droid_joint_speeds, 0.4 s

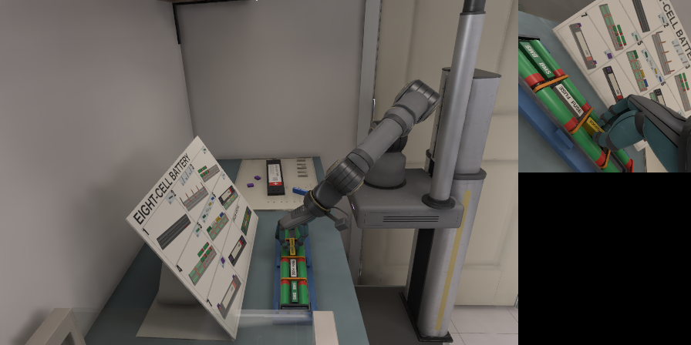R joints -97 48 -48 83 -5 48 64, 375 414 904, 3 -14 -99, 100 1 3, 7, tips 12 29 104, 18 49 105, 4 49 105. Torso joints 512. Base. Camera 373 1068 1389, 10 -91 -41, -100 -8 -6

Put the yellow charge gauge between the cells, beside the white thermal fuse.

[0.00, 0.00, 0.00, 0.00, 0.00, 0.00, 0.00, 0.86, -0.003, -0.026, 0.005, 0.002, 0.020, 0.004, 0.000, 0.017, 0.003, 0.000, 0.000, 0.000, 0.000]
